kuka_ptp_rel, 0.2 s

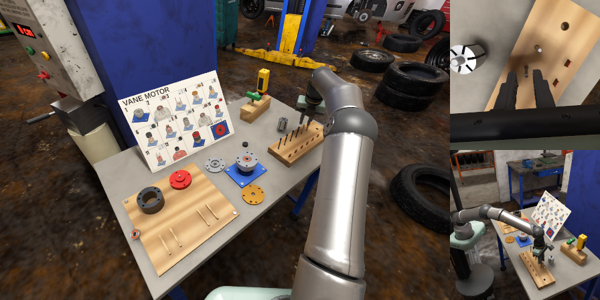R joints 19 56 13 48 -13 67 9, 751 -173 94, 16 -5 -99, -30 -95 0, 21. Torso joints 489. Base. Head 2 45. Camera 13 153 645, 70 3 -71, 4 -100 0

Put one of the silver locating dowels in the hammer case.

PTP_REL {A1 0.22, A2 0.12, A3 -0.19, A4 2.14, A5 -0.03, A6 -2.26, A7 0.16}
